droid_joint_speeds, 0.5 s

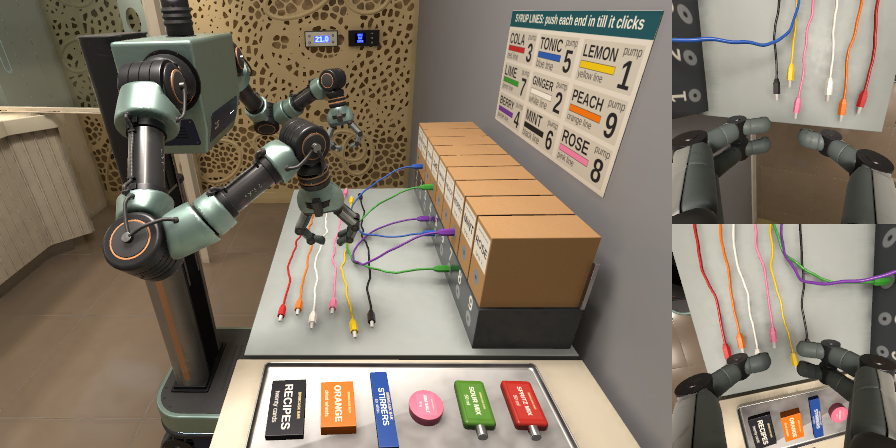R joints 4 49 130 60 -105 37, 409 -309 167, 17 16 -97, 98 -6 16, 24, tips 0 -22 129, 12 20 131, -12 20 131. L joints 8 44 125 57 -108 28, 433 315 167, 18 -15 -97, -98 0 -18, 25, tips 0 22 129, 12 -20 130, -12 -20 131. Torso joints 722. Base. Camera 451 -1016 592, -4 88 -47, 100 3 -3

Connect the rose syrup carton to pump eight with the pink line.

[-0.20, -0.40, -0.11, -0.57, 0.00, -0.34, 0.80, 0.000, 0.000, 0.000, 0.000, 0.000, 0.000, 0.000, 0.000, 0.000, -0.20, -0.42, -0.06, -0.60, 0.01, -0.40, 0.80, 0.000, 0.000, 0.000, 0.000, 0.000, 0.000, 0.000, 0.000, 0.000, 0.000, 0.000, 0.000, 0.000]
